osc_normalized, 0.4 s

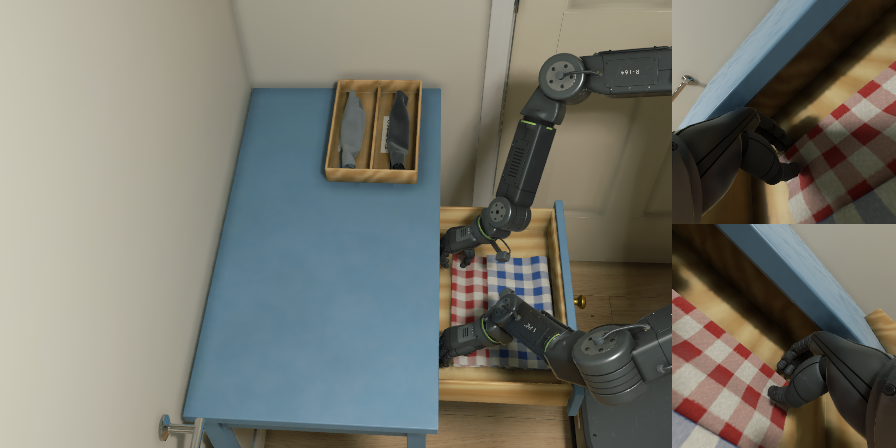R 560 -104 687, 4 0 -100, 100 -3 4, 24, tips 13 21 104, 17 58 105, 3 58 105, -11 58 102, -24 60 92. L 558 117 687, 4 0 -100, -100 0 -4, 24, tips 13 -21 104, 17 -57 105, 3 -58 105, -11 -58 102, -23 -60 92. Base. Camera 628 892 2154, 11 -60 -79, -99 -9 -8

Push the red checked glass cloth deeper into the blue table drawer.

[-0.009, 0.000, -0.036, 0.002, 0.095, 0.020, 0.44, 0.000, 0.000, 0.000, 0.000, -0.009, 0.000, 0.000, -0.008, 0.000, 0.000, -0.006, 0.000, 0.006, -0.005, 0.000, -0.010, 0.001, -0.038, 0.003, 0.081, 0.000, 0.44, -0.001, -0.008, 0.000, 0.000, 0.000, 0.000, 0.000, 0.008, 0.000, 0.000, 0.000, 0.000, 0.000, 0.000, 0.000, 0.000, 0.000, 0.000]
